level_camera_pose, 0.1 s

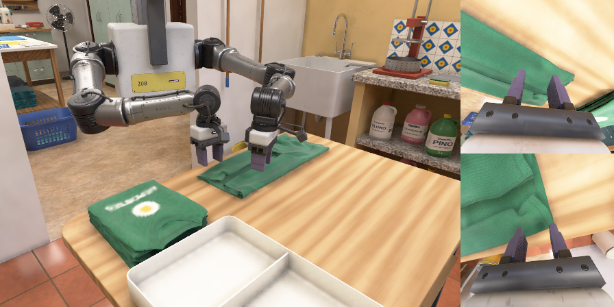R -53 421 882, 4 100 -5, -80 0 -60, 42. L 92 411 840, -4 100 2, -40 0 -92, 42. Base. Camera 482, 1 42 91, 100 -1 0
R487605470504600495420500440042 L523603460496600502460500408042 B500500500

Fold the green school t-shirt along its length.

R486606471504600496424500435042 L519604456496600503450501413042
